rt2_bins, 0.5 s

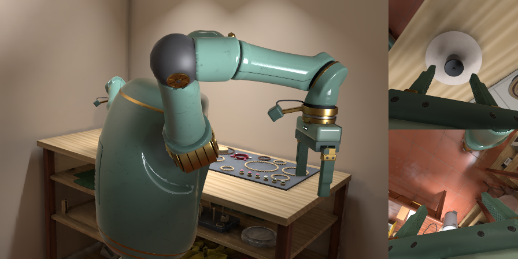R 323 -422 278, 0 0 -100, 0 100 0, 110. L -115 768 88, 0 0 -100, 22 98 0, 70. Base. Camera -35 -1240 565, 14 97 -22, 99 -13 5

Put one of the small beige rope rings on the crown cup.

0 128 128 128 128 128 128 0 215 103 141 128 129 130 93 128 128 128
